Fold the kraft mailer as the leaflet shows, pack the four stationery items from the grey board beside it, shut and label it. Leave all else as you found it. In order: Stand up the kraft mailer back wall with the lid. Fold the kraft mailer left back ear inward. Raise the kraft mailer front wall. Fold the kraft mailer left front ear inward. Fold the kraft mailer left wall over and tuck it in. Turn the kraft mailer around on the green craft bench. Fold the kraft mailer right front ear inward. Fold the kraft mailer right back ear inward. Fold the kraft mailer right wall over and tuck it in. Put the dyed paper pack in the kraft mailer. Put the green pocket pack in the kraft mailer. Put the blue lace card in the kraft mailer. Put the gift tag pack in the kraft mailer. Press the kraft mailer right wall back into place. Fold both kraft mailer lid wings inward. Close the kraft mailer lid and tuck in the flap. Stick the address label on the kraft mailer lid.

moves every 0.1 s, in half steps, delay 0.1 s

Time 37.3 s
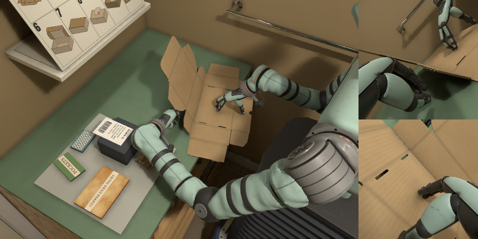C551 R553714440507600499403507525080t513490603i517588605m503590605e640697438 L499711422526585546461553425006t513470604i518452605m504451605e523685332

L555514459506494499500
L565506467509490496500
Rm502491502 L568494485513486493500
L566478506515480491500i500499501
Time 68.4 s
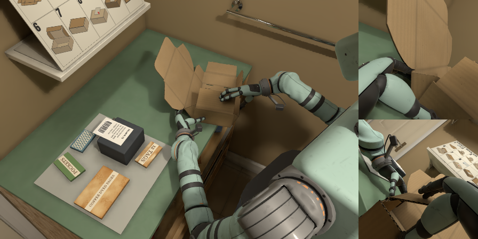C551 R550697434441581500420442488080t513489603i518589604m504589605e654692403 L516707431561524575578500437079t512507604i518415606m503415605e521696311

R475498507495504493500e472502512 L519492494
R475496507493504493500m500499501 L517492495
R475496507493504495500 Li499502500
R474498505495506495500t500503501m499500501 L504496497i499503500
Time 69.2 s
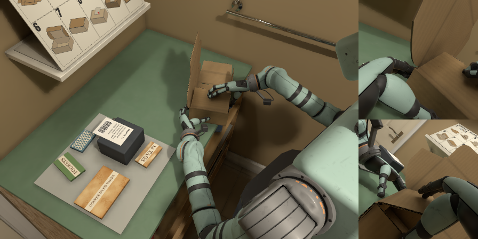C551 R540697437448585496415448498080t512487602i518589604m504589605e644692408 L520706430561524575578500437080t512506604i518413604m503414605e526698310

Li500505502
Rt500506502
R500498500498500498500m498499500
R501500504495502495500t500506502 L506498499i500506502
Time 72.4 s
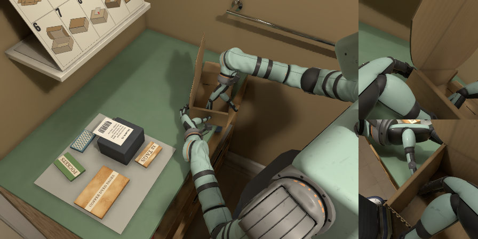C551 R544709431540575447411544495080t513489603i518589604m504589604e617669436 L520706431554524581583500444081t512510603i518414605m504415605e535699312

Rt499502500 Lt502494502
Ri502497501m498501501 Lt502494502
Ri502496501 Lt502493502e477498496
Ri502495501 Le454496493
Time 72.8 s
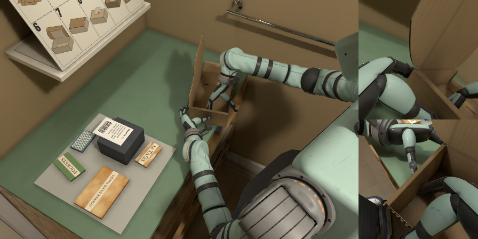C551 R544709431540575448410544495080t513491603i518588604m505589605e617669436 L520706431554524581583500444081t512509604i518415605m504415605e535699312

Rt500499500i502494501 Lt502493502e446492492
Ri502495502m497501501 Lt502493502e448490496
Ri501495502m497502501 Lt502492502i500501500e453488497
Ri501495502 Le455488500
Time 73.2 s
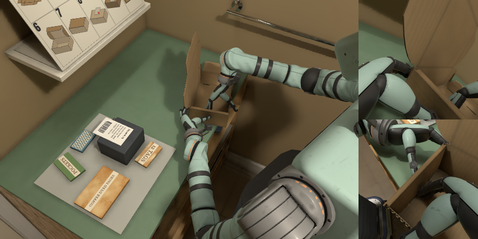C551 R544709431540575448410544495080t513490603i518584605m504589605e617669436 L520706431554524581583500444081t513508604i518414605m504415605e524697309

Rt500500499i501495501 Le456486502
Rt500501499 Lt502492502i500501500e458484504
Rt499500500 L500496500499498496500e464484503
Rt500500501i501500500 L498492492495492487500e479492496
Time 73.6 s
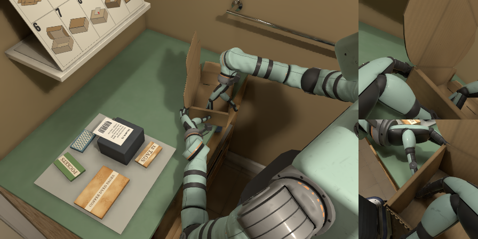C551 R544709431540575448410544495080t513490602i518579607m504589606e617669436 L520706431554524581583499444080t513507604i518414605m504415605e514694309

Rm497503500 L497488482489486476500t502492502
Rt500501501 L496490478487486472500
Ri500501500 L497486484488486472500t501498500
L499474496490486471500t499504499
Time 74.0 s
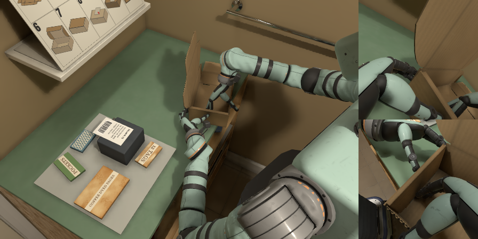C551 R544709431540575447410544494080t513487602i518580606m504590605e617669436 L519705427551521584586481453073t514500606i518415605m504415605e511694307

Rt500503501i500501499 L502472512492488477500t499506498
Rt500503501i500502499 L506484529494494489500t499506499
L509500537
Rt500503501 L505518524500500500500
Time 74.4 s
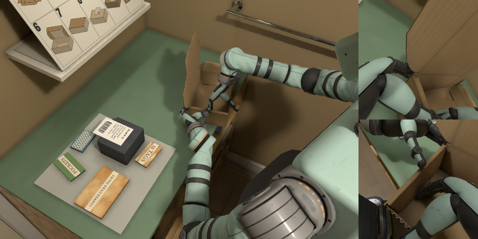C551 R544708431540575447410544494080t513489603i518580606m504590605e617669436 L519701432548519586585467460079t513506605i518415605m504414605e514694310

L501526506
Rt500503501 L500530498
Ri501500500 L500530498t494497500
Rm497502500 L500522498t491496501e500500500
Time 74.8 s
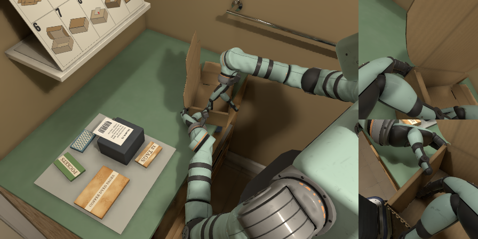C551 R544708431540575448410544494080t513489603i517581606m503590605e617669436 L520706434548518586585466460081t525511603i518415605m504415605e516694313

Lt486494502
Ri500499501 Lt483493503
Rt500503501i500498501 Lt481491503
Rm498502500 Lt479489503
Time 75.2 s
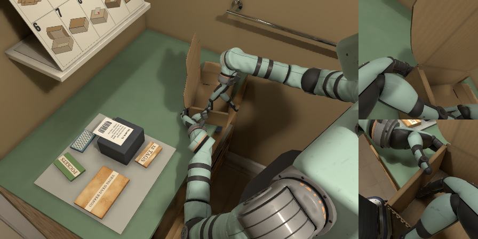C551 R544708431540575447410544494080t513489603i517580606m503590605e617669436 L520707433548518586585465460081t529513602i518415605m504415605e515694313

Lt477488503
Lt475487502
Ri501500500 Lt473486502
Ri501501500 Lt472485501
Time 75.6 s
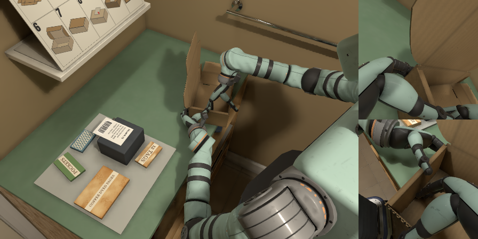C551 R544708431540575448410544494080t513489603i517579607m503590605e617669436 L520707433548518586584465460081t527511603i518415605m504415605e515694313

Lt471485501
R506502501t500501500i500498500m500496500 Lt471484501
R512482512500500498500i500499499m500490500e509496506
R521464526507502503500t500499500i500500499m500488501 L498516498t472484501
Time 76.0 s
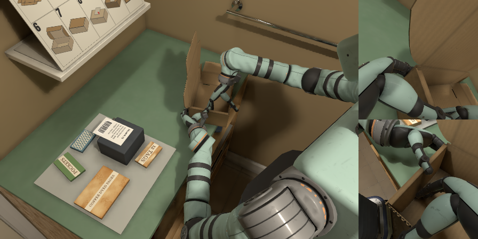C551 R544708431540575448410544494080t513490604i518579607m503591605e617669436 L520706433549518586584464460081t525510603i518415605m504415605e515694314

R524466538523506516500i500501499m500494501 L500520498t472483501
R525478544536508528500t500513502i500498500m500498500 L500524498t471482501
R525484544541510533500t500505502i500501500 L500528498t471481502
R525488544543510533500t500508501i500497500m500495500e570532474 L498530498t469480501
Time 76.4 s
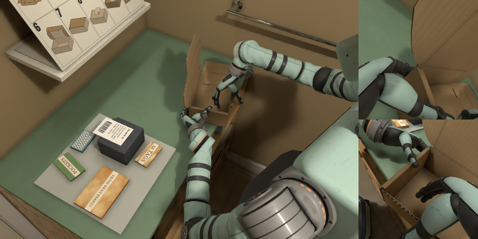C551 R549703439529587459406534505074t513492604i517578606m503580606e627669438 L520707433549518586584464460081t527511603i518415605m504415605e515694314

R525494548543510533500t500509499i500491499m500489500 Lt468479502
R526502550541510531500i500490499m500488500 L496520501t463477502
R524508550536508528500t500508499i500490500m500488500 L496506501t462477501
R519510545528506521500t500510500m500495500 L496498501t462476501
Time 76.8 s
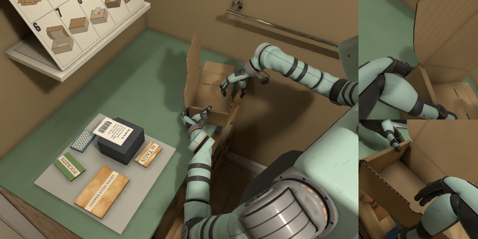C551 R555702451501600492402502520051t513505605i517569605m503569605e642676431 L520707433549518585584463460081t529511602i518415605m504415605e515694314

R509506527514504511500t500510500i500495500m500495500 L496504501t465476500
R502502508505502503500t500504500i500497500 L498510498
Rt500504500 Lt469479498
Rt500504499i500496499m500498499 Lm500501501
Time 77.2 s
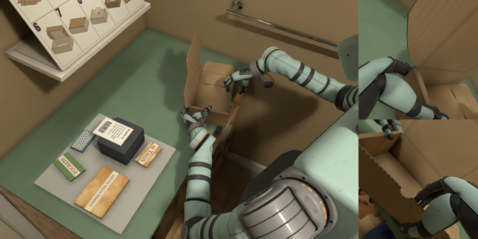C551 R556703456493600502403493522036t513514605i517563605m503562605e647679426 L520705434549518586584464460079t520506605i518415605m504414605e515694314

Rt499500500i500499500m501500500
Rt500501500m500501500 Lm500502500
R496500501m500501500 Lt470482497m500503500
hold
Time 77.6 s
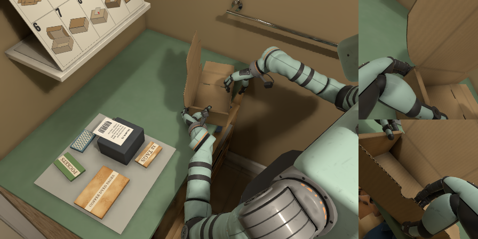C551 R556703456493600502403493522033t513516604i517562605m504562605e647679426 L520705434548518586584464460078t519505605i518415605m504413605e515694314

R496500503
Lt470483497
Lt470484497
Rt500501500i500499500 Lm500503500
Rt500505500i500495500m500496500 Lt470484497
Lt470484497
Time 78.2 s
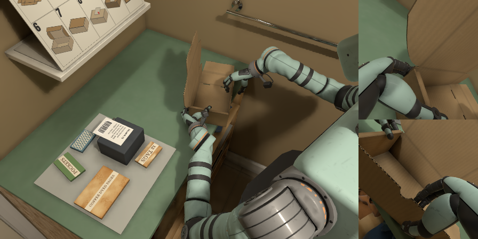C551 R556703457493600502403493522033t513517604i517562605m503562605e647679426 L520705434548518586584464460078t519506605i518415605m504414605e515694314

Rt500504500i500495500m500496500 Lt470484497m500503501
Rt500504500i500495500m500496500 Lt470485497
Rt500504500i500495500m500496500
Rt500504500i500495500m500496500
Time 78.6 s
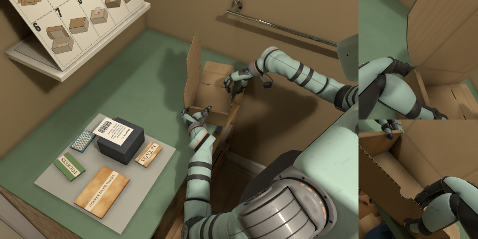C551 R556703457493600502403493522022t513522604i517555605m504558605e647679426 L520705434548518586584464460079t519506604i518415605m504415605e515694314

Rt500504500i500494500m500496500 Lt470485497
Rt500504500i500494500m500496500 Lt470486497
Rt500504500i500494500m500496500
Rt500504500i500500499m500495500 Lt470487496
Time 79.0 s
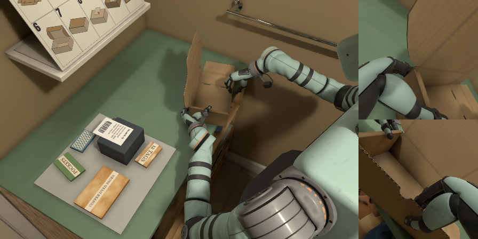C551 R556703457493600502403493522013t513526604i517550606m504553605e647679426 L520705434548518586584464460079t519507604i518415605m504415606e515694314

Rt499504500m500495500 Lt470487496
Rt499504500m500495500 Lt470488496m499502500
Rt500505500m500495500 Lt470489496
Rt500505500i500501500m500495500 Lt470490495
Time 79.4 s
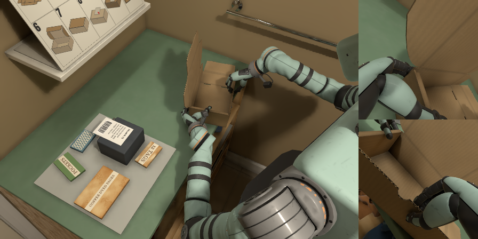C551 R556703457493600502403493522004t513531605i517549605m504547605e647679426 L520705434548518586584464460079t518507604i518415605m503416606e515694314

Rt500502499m500499499 Lt472489496m500501499
Rt502515494i500492497m500496497 Lt470488495m500500499
Rt503526486i499484493m501492494 Lt473489496
Rt504530483i499482492m501489494 Lt475489497
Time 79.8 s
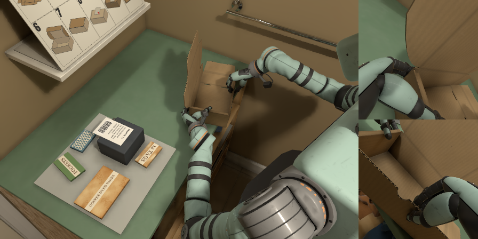C551 R556703457493600502403493522000t513534604i517548604m503546605e647679426 L520705434548518586584464460081t517509603i518415605m503416605e515694314

L495502497t476489498m501499500
Rm499488494 L494486499502502508500
L489474498503502506500t480490498
L482472493
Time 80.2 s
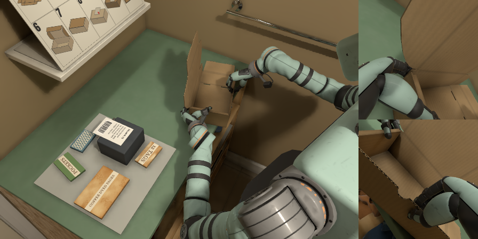C551 R556703457493600502403493522000t513536604i517545604m503546605e647679426 L520703434549519585584464460080t510507603i518415605m504415605e514693314

L472480463t490493499e469492465
L465496421t495496500e463494424
L466504397t497498500
L469500392t509504502
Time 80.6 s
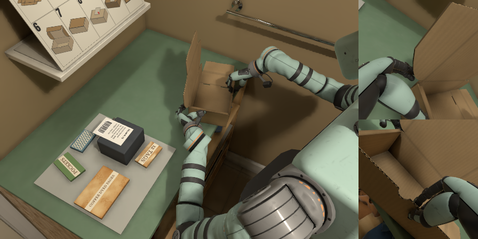C551 R556704457493600501403493522000t512536604i517545604m501545605e647679426 L514700427548519585585466460072t497500602i518415605m504415605e509692306

L473500391t513507502m500500501
L478500394500502502500t513506501
L500488416497516515500t509503500e452454422
L531476447493536530500t505502500i500499500m500499500
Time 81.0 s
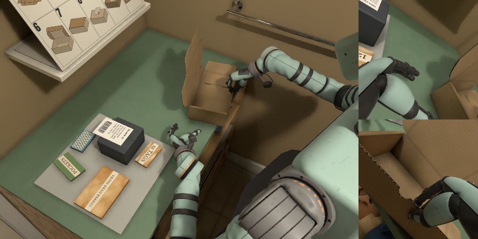C551 R556703457493600502403493522000t513536604i517545604m501545605e647679426 L508701404548520585585467460078t508505604i518415605m504415605e505689283

L550470474489548539500t502505499i500496499m500495500
Rt503527484i499484491m503488493 L559470489488550543500i500496499
L565472502488550545500
L570472513488552545500
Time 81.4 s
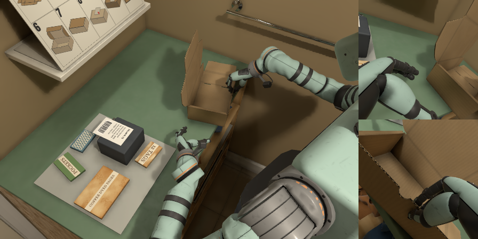C551 R556703457493600502403493522000t513536604i518545604m503545605e647679426 L518696396563540566576485437081t513510604i518412604m504411606e488675282

Ri498485492m497490495 L563476533486552545500
R502498498 L553480551486552545500
L542484569486552545500e460400650
Rm500489494 L532490583486552545500
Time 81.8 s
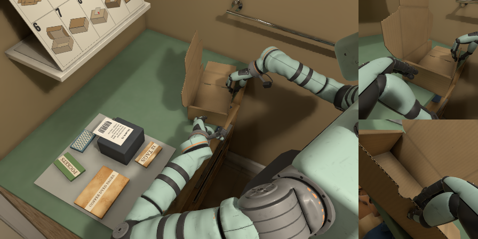C551 R556703457493600502403493522000t514536603i519545604m505545605e647679426 L531692403564567537550500413081t513510603i518411604m504410606e475661304

L518492564490536532500
L507492525
L500494500499504504500
hold
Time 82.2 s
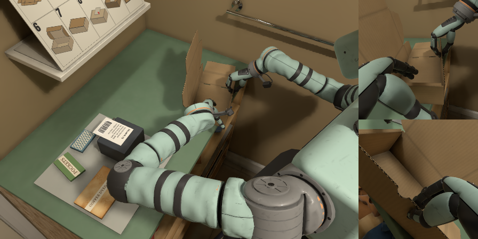C551 R556704457493600501403493522000t514535604i519545604m508545605e647679426 L535692415554582517526502403081t513510603i518411604m504410606e473645326

hold
hold
L502498500
hold
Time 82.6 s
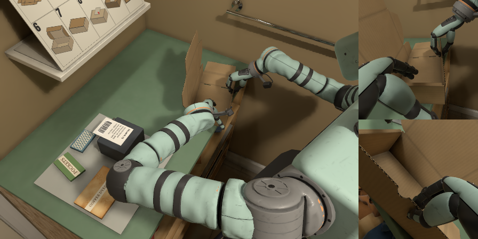C551 R556704457493600502403493522000t514535604i519545604m508545605e647679426 L535692415554583516525502403081t513510603i518411604m504410606e473645327

R504496497
hold
hold
R502496498
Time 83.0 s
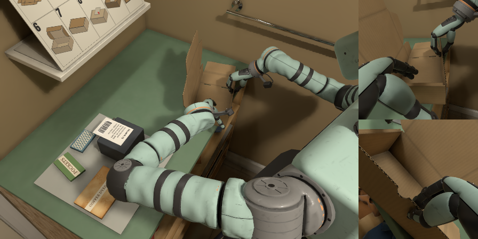C551 R556703457493600502403493522000t514535604i519545604m508545605e648679426 L535692415554583516525502403081t513510603i518411604m504410606e473645327

R500496498e510480519
Re525446546
Rt503527484m497488493e529424558
Re523416557
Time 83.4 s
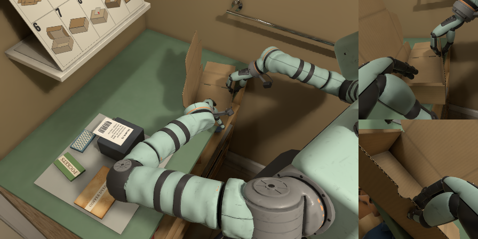C551 R556703457493600502403493522000t514535604i519545604m507545605e650674431 L535692415554583516525502403081t513510603i518411604m504410606e473645327

Re514414552
Rm502489494e507416546
Re498414541
Re492420534
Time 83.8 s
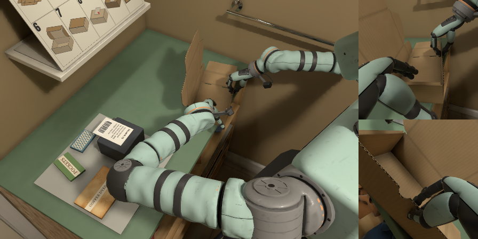C551 R556704457493600502403493522000t513535603i519545604m501544604e654656442 L535692415554583516525502403081t513510603i518411604m504410606e473645327

Re487426529
Re484440521
R502494498
R501492494500502500500 L495496497
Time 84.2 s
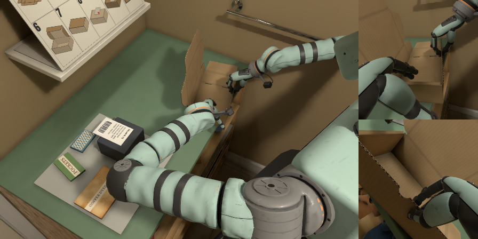C551 R556703457493600502403493522000t513535603i519545604m501544604e652640448 L535692415554583516525502403081t513510603i518411604m504410606e473645327

R495494483500510500500 L478498500500502502500
R489496474500518500500 L460498506
R483498467500524500500t503527485i498484492m503489494 L453496509498504502500
R478498459500528500500 L447496510499506504500
